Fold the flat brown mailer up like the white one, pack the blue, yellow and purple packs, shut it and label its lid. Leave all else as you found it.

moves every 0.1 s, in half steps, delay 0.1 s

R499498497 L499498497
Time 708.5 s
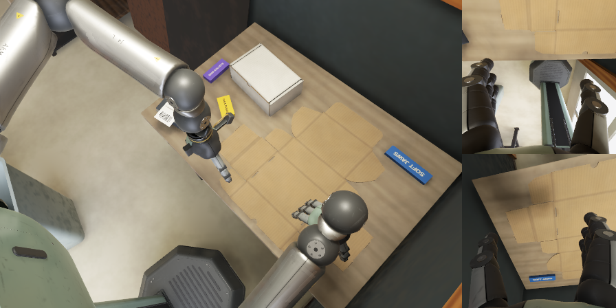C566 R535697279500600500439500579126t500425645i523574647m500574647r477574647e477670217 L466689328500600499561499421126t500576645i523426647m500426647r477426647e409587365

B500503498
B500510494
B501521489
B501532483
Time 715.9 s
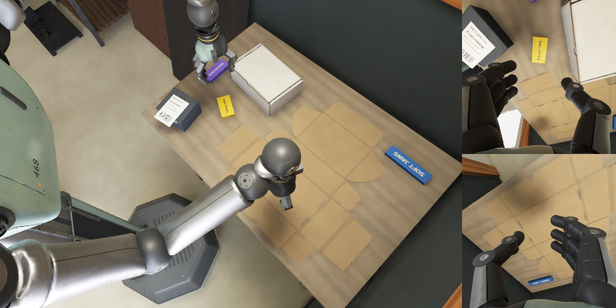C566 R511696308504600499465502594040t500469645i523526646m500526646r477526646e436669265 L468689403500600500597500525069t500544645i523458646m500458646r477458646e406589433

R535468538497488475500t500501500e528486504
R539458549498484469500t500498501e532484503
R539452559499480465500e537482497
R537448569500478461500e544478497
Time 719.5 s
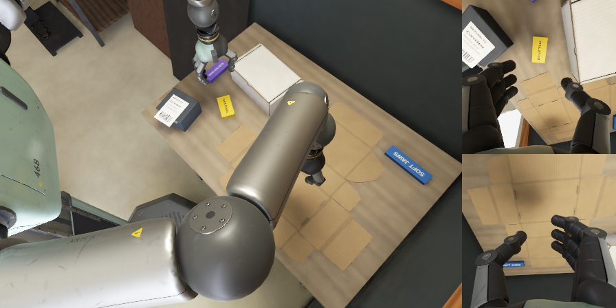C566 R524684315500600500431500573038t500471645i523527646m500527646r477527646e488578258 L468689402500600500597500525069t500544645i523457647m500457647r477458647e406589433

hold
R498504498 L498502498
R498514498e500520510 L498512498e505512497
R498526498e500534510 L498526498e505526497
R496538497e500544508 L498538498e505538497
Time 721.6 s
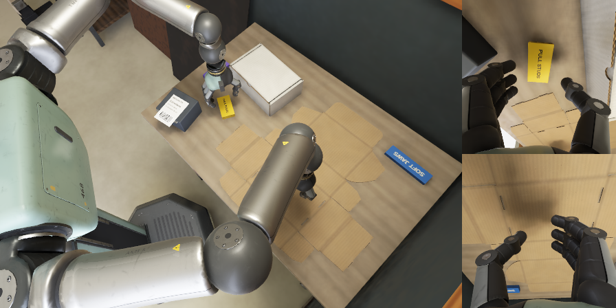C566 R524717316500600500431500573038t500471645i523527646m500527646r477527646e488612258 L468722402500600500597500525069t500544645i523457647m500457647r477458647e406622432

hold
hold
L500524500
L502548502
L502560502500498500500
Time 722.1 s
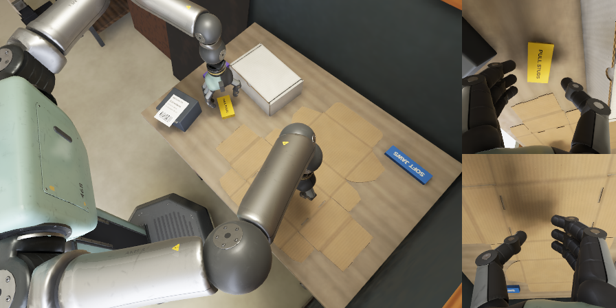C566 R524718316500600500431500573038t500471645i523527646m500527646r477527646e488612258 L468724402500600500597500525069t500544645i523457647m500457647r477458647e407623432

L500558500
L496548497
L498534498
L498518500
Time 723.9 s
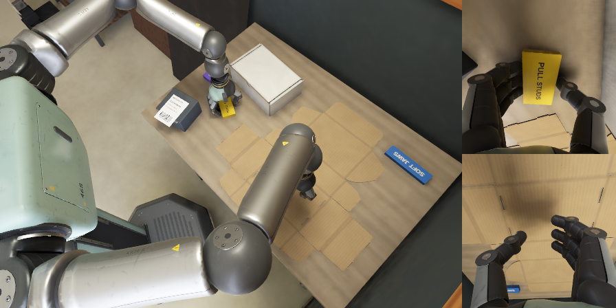C566 R524718316500600500431500573038t500471645i523527646m500527646r477527646e488612258 L468739403500600500597500526048t500534646i523469647m500469647r477468646e409631430

Lt500495499i500502500m500502500r500503500
Lt500491498i500504499m500504499r500506500
Lt500487497i500506499m500506499r500508499
L497486504500502500500t500488497m500507498r500506499
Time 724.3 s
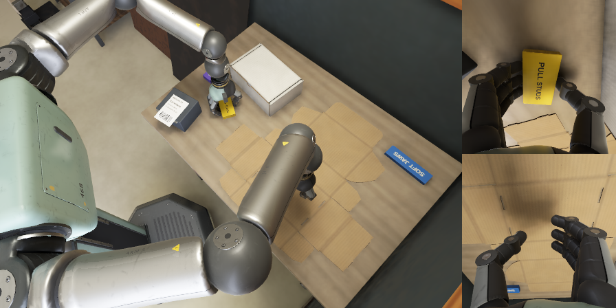C566 R524718316500600500431500573038t500471645i523527646m500527646r477527646e488612258 L468739403500600500597500526046t500533645i523469647m500469647r477469647e409631430

L497466516500506500500t500488497i500507499r500506499
L485460534500512500500m500507498
L461476551500522500500
L443496558498528500500m500507499
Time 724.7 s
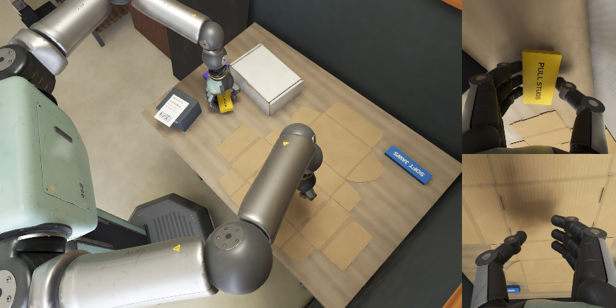C566 R525718315500600500431500573038t500471645i523527646m500527646r477527646e488612258 L465734410500600500599500516045t500532645i523470647m500470646r477469647e403627434

L438508551498526500500e448494526
L450518533500520500500
L477524512
L494522499
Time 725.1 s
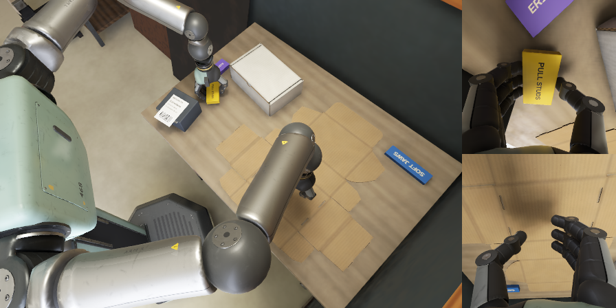C566 R524718316500600500431500573038t500471645i523527646m500527646r477527646e488612258 L455738418500600499600500502045t500532645i523470647m500470647r477469647e394627438

L501510496
hold
hold
hold
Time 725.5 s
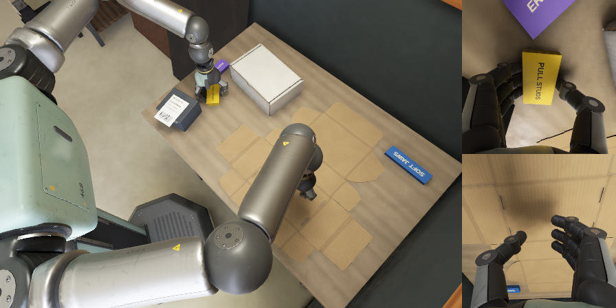C566 R524718316500600500431500573038t500471645i523527646m500527646r477527646e488612258 L455739418500600500600500502045t500532645i523470647m500470647r477469647e394628438

Lt500494499i500504499m500504499r500503499
Lt500501500i500501500m500501500r500501500
Li500499500m500499500r500499500
L498498498
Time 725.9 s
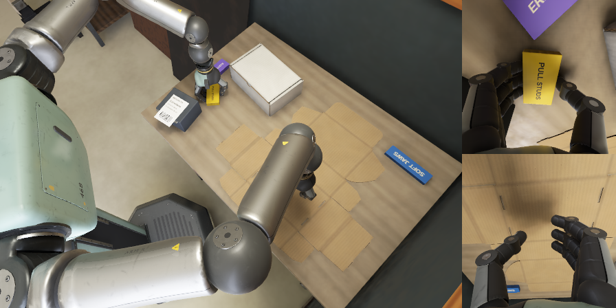C566 R524718316500600500431500573038t500471645i523527646m500527646r477527646e488612258 L455739418500600499600500502047t500534645i523469647m500469647r477469647e394628438

Lt500500499i500498500m500498500r500498500
Lt500501500i500498500m500498500r500498500
Lt500505500i500495500m500495500r500495500
Lt500508500i500492500m500492500r500492500
Lt500507500
Lt500504500
hold
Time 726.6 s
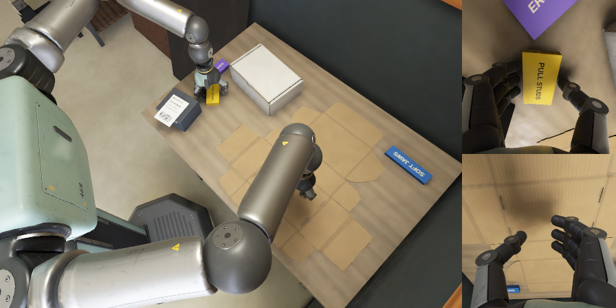C566 R524718316500600500431500573038t500471645i523527646m500527646r477527646e488612258 L455739418500600499600500502063t500541645i523461647m500461647r477461647e394628438

hold
L498480498
L498452498
L501422494500498500500
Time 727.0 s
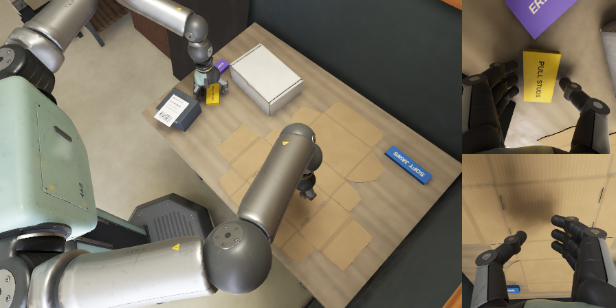C566 R524718316500600500431500573038t500471645i523527646m500527646r477527646e488612258 L455735418500600499600500502064t500541645i523460647m500460647r477460647e393626439

L502402490500494500500
L507412475495478503500
L520448451491456504500e531482486
L530480435487442505500e544482483
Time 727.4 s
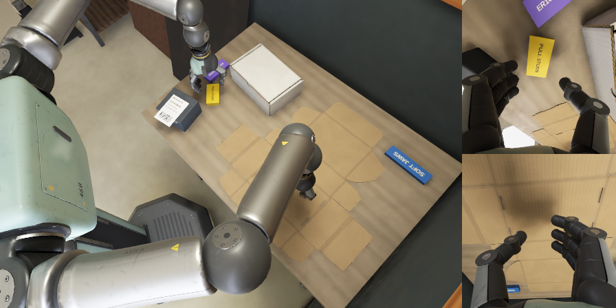C566 R524718316500600500431500573038t500471645i523527646m500527646r477527646e488612258 L457718413499600496598502520064t500541645i523460647m500460647r477460647e393620439

L531494429486436507500e547490481
L531496429486436507500
L527498430485436505500
L525494428485436505500
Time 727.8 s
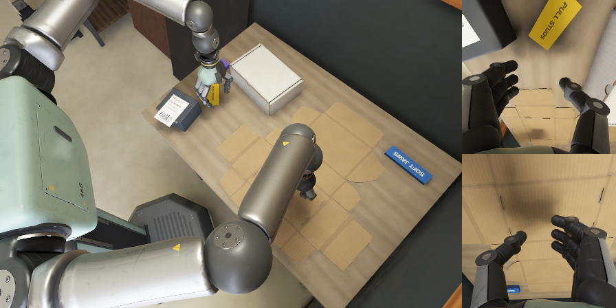C566 R525718315500600500431500573038t500471645i523527646m500527646r477527646e488612258 L464717397499599484577511563064t500541645i523460647m500460647r477460647e400620436

L519496426487436505500
L516496424487436505500
L513496419485436505500
L508494414485436505500e513520497
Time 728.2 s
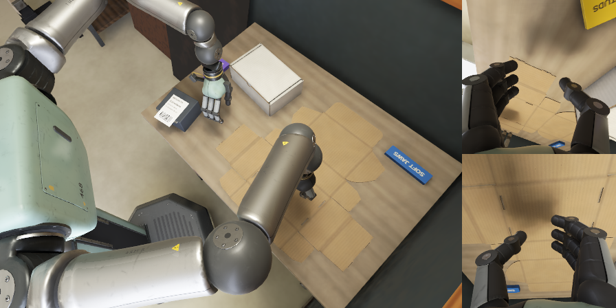C566 R524718315500600500431500573038t500471645i523527646m500527646r477527646e488612258 L469717380505597474539522590064t500541645i523460647m500460647r477460647e403625434

L502494411487436505500e512524492
L501494408487436505500e514534491
L499494408485436505500e517530489
L499496408485436505500
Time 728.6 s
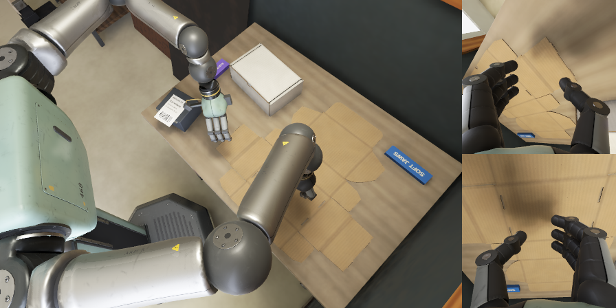C566 R524718315500600500431500573038t500471645i523527646m500527646r477527646e488612258 L469716360514594468492533594064t500541645i523460647m500460647r477460647e406631432

L500492410485436503500
L498494412487440505500
L498494422487446505500
L499496436489456502500
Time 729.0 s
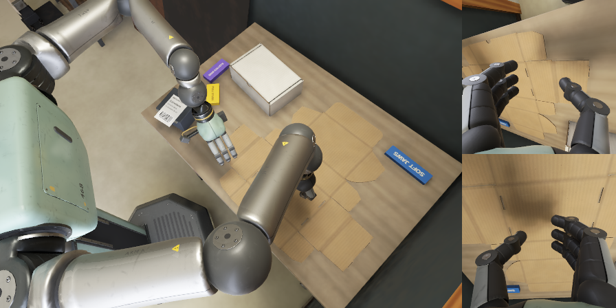C566 R524718315500600500431500573038t500471645i523527646m500527646r477527646e488612258 L469714341525591468451541577064t500541645i523460647m500460647r477460647e413636427

L498496453493466503500
L498496471496480501500
L499498487498492500500
hold
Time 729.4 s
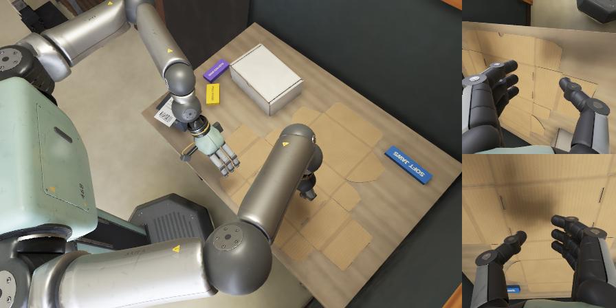C566 R524718315500600500431500573038t500471645i523527646m500527646r477527646e488612258 L470714334529591469438542566064t500541645i523460647m500460647r477460647e418639423

hold
hold
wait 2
L498500502
hold
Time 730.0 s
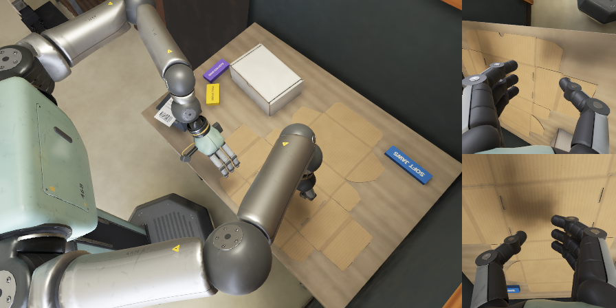C566 R524718315500600500431500573038t500471645i523527646m500527646r477527646e488612258 L469714335529591469438542566064t500541645i523460647m500460647r477460647e418639424

hold
hold
R498528500 L498520498t500496500i500504500m500504500r500503500
R498558500 L496544497t500493500i500507500m500507500r500507500
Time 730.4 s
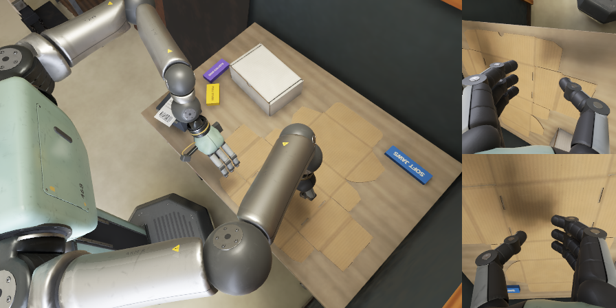C566 R525718316500600500431500573038t500471645i523527646m500527646r477527646e488614258 L469715335529590469438543566064t500541645i523460647m500460647r477460647e417640423

R498576500 L496562497t500490500i500510500m500510500r500510500e495534495
R502576500500502500500 L499570496t500489500i500511500m500511500r500511500e495536493
R498562500 L501564496t500493499i500504499m500504499r500503499
R498542500 L501552494t500499500i500501500m500501500r500501500
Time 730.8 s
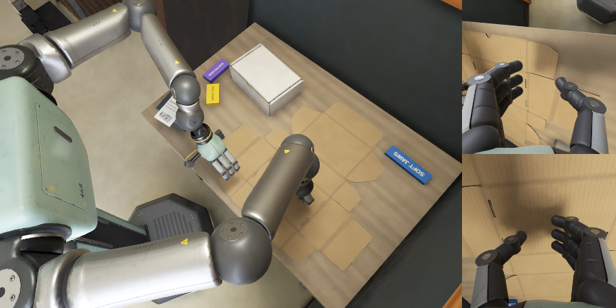C566 R525735316499600500432500573038t500471645i523527646m500527646r477527646e488624262 L469729334529591469438542566044t500532645i523470647m500470647r477470647e416648422

R498528498 L501536494t500498500i500502500m500502500r500502500
R496522497 L499526496t500493499i500504500m500504500r500504500
R496520497 L500512498500500500500t500484495i500509498m500509498r500509498
Lt500499500i500502500m500502500r500502500
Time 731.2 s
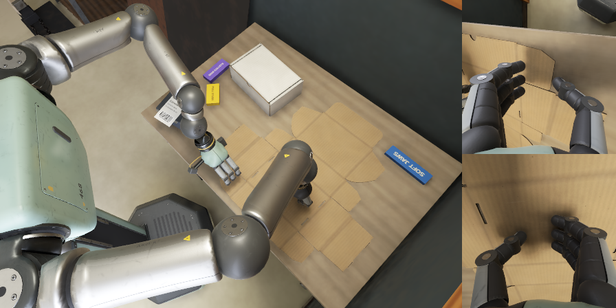C566 R525739316501600500432500573038t500471645i523527646m500527646r477527646e488627263 L469737333529591469438542566037t500528645i523473647m500473647r477472647e416652421

Ri500500501m500500501r500500501 Li500499500
Rt500502499 Lm500497501
Rt500506499i500498500m500498500r500498500
Rt500510498i500496500m500496500r500496500
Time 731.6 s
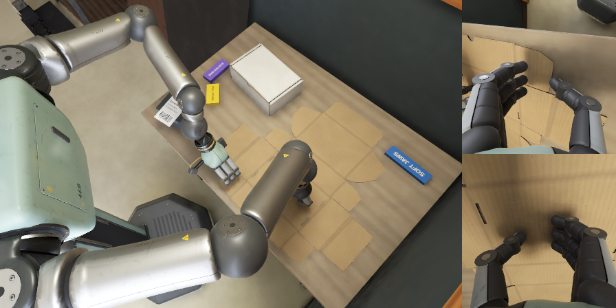C566 R525739316500600500432500573038t500471644i523526646m500526646r477526646e488627263 L470737333529591469438542566035t500527645i523474646m500474647r477474646e416652421

Rt500509498 L502500500
R496520497498500500500 L504498501
Rt500503500i500498500
Rt500499501i500500501m500500501r500500501
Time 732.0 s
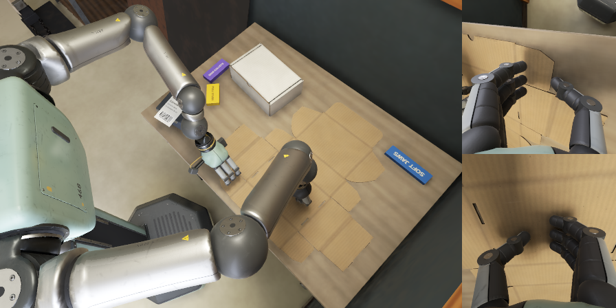C566 R524739317499600501431499573027t500479643i523523645m500523645r477523645e488627263 L470736334529591469438542566036t500528645i523473646m500474647r477474647e416651421

R502518492t500497501i500501501m500502501r500502501
Rt500496501i500502501
Rt500495502r500503501 L500502498
Rt500494502i500502501m500502501 L500506498
Rm500502501 L500506498
Ri500502501 L500506498
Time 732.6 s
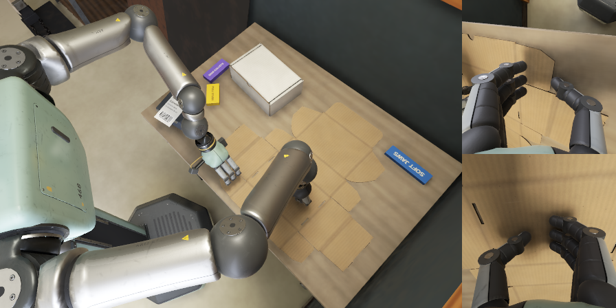C566 R524739316499600501431499573028t500479643i523524645m500524645r477524645e488627263 L470737334529591469438542566036t500527645i523473646m500474647r477474647e416652421

hold
Lt500502501
Rt500494502m500502501
L505504495t500503501
R501516494 L508502489
L511500486
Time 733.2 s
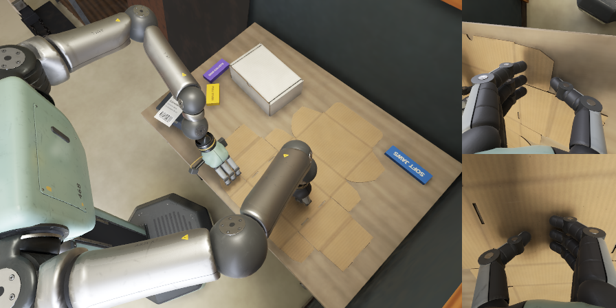C566 R524739316500600501431499573028t500478643i523524645m500524645r477524645e488627264 L470737334529591469438542566036t500527644i523473646m500474647r477474647e417652420

Ri500502501 L511502486t500503501
L511502488
R499516494 L511502488
L508502489t500500501
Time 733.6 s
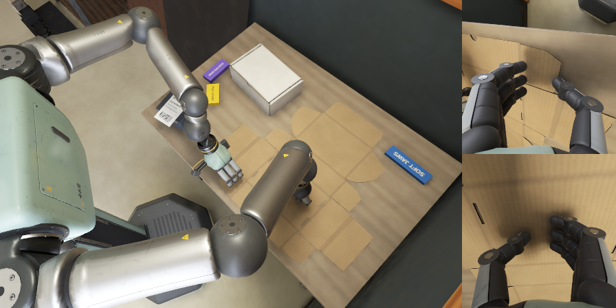C566 R525739316500600501431500573029t500478643i523524646m500524645r477524645e488627264 L472736331529591470438542566039t500531645i523473646m500474647r477474647e419652418

L508500491t500499501
L508492491t500497501
L506482491t500496500
L508468489t500493499
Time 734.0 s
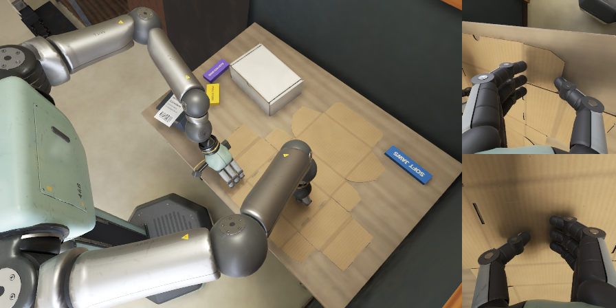C566 R525739316500600501431500573029t500478643i523524646m500524645r477524645e488627264 L473735331528591470438541566043t500534646i523473646m500474647r477474647e420651417

L511460488t500492499e513476499
L514458482t500491498e518474493
L519462479t500490498e521478486
L523466476t500489498
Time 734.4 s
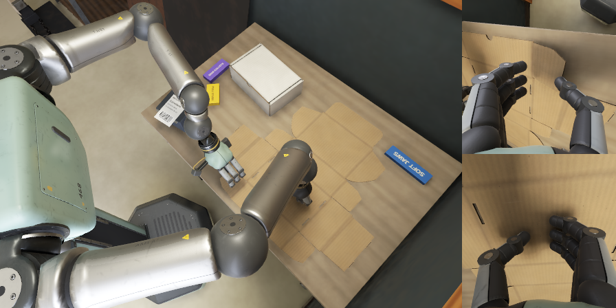C566 R525739316500600500432500573030t500477644i523524645m500524645r477524646e488627264 L475727329529591470438542566042t500534646i523473646m500474647r477474647e424646416

L526470473t500489498
L515478485497500495500t500488498
L492486509491500492500t500489498
L469504532488500489500t500494498
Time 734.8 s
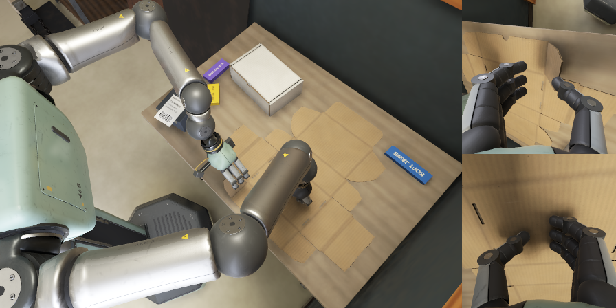C566 R525739316500600501432500573030t500477644i523524645m500524646r477524646e488627264 L478721326530590469438543566034t500525645i523473646m500474647r477474647e424644417

L456526544486500487500t500503500
L460548537486500487500t500506501
L475564521486500487500
L498558500488502489500t500504501
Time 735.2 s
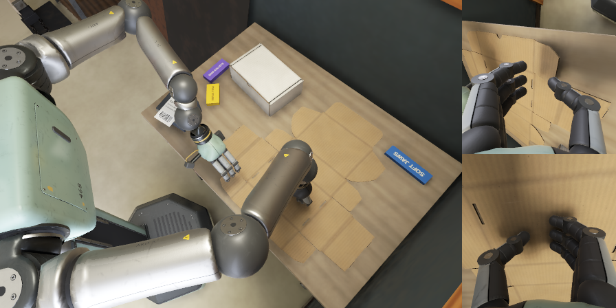C566 R525739316500600500432500573030t500477644i523524645m500524645r477524646e488627263 L470728334538584460443555561034t500525644i523473646m500474647r477473647e405653428

L521534480491500492500e493526494
L529508469493500494500
L526484471
L524470472
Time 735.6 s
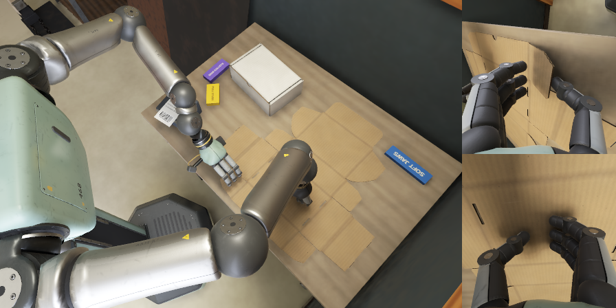C566 R525739316500600500432500573030t500477644i523524645m500524646r477524646e488627264 L474734330542579455446562557036t500528645i523473646m500474647r477473647e406657426

L526462473
L529464469
L532472466
L534482462
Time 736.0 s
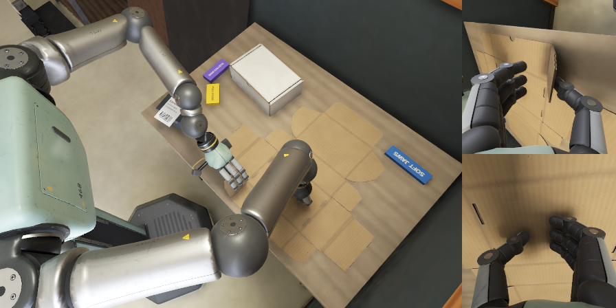C566 R525739316500600500432500573030t500477644i523524645m500524645r477524646e488627264 L478727325542579455446562557038t500529645i523473646m500474647r477473647e412655423

L537494461
L537504461e541502461
L534516464e534506462
L529524469t500498500e525512466
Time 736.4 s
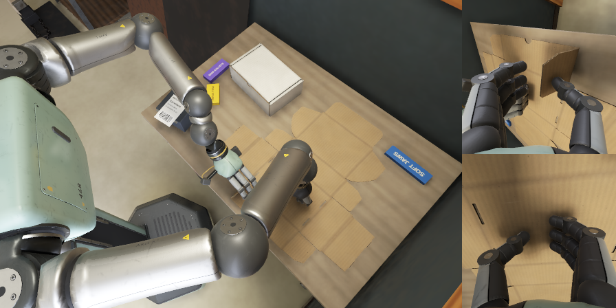C566 R525739316500600500432500573030t500477644i523524645m500524646r477524646e488627264 L486726317542579455446562557038t500529645i523473646m500474647r477473647e420655415

L521530476
L516530483
L511528488
L506522491
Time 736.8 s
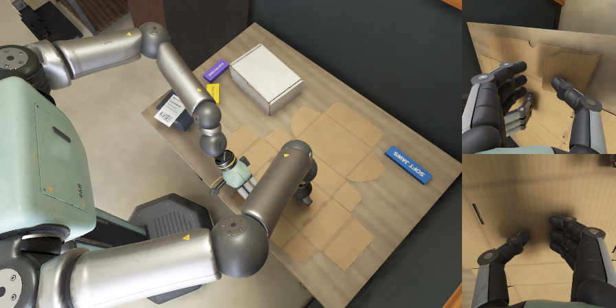C566 R525739316500600500432500573030t500477644i523524645m500524646r477524646e488627264 L491731311542579455446562557037t500528645i523473646m500474647r477473647e425658409

hold
Lt500502500
hold
Lt500504501
L497494504
